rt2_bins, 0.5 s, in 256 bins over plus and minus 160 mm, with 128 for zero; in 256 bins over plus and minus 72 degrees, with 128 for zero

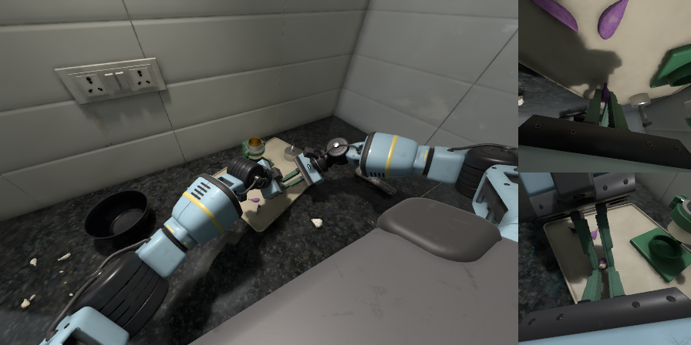R 502 -309 35, 25 75 -61, 95 -8 30, 13. L 501 -290 47, 17 -67 -72, 95 -9 31, 14. Base. Head -27 45. Camera 168 -37 513, 63 -32 -71, -46 -89 0

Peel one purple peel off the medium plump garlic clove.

0 128 128 128 128 128 128 243 128 128 128 128 128 128 254 128 128 128 128 128
